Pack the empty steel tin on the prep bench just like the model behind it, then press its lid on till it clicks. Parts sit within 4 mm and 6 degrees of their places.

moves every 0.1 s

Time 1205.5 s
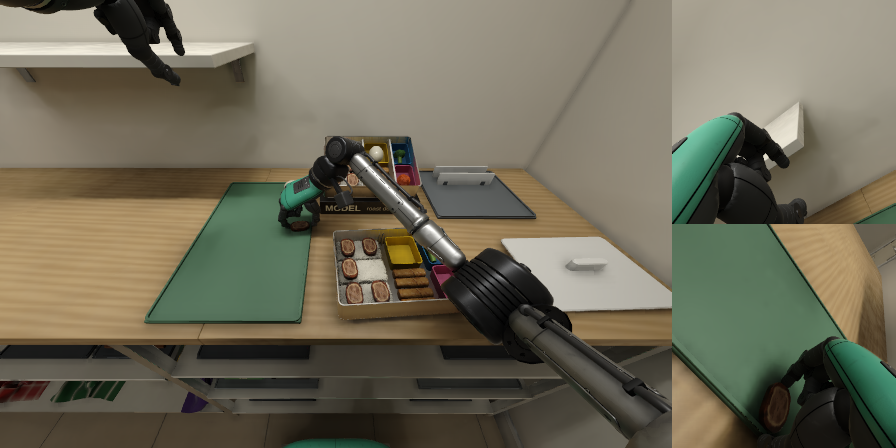C542 R477596354494598519401497483034t515512625i514578625m507544573r490541564l479539558e553569289 L444510343500582558503558419020t516478624i515428626m506457574r490460566l479461560e380519250 E500534

Rr500500499
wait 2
R501495500
R501488500
R501478500501500499500
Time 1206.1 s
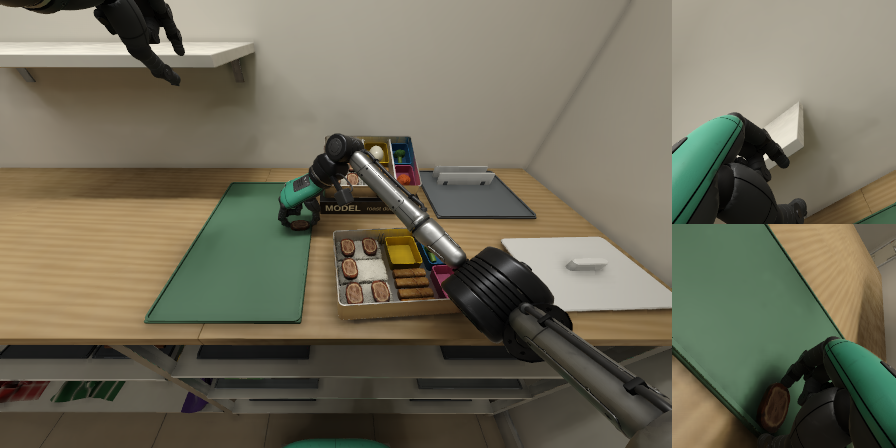C542 R477594354495598519401498483033t515512625i515576625m507544572r490540564l479539557e553568289 L444510343500582558503558419020t516478624i515428626m506457574r490460566l479461560e380519250 E500534

R501473500
R500476500500500499500t500502500i500497500
R499487500i500498500
Rt500501499i500501500m500500503r500500502l500500502
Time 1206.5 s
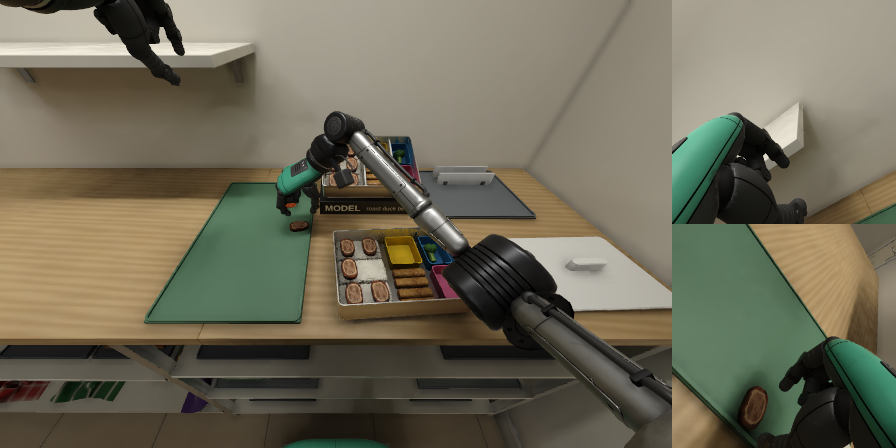C542 R477585354496598520401499483030t515513625i515572625m507544572r490540564l479539557e552564291 L444510343500581558503558419020t516478624i515428626m506457574r490460566l479461560e380519250 E500534

Rt500505500i500496500
Rt500506500
hold
Rt500505500i500495500
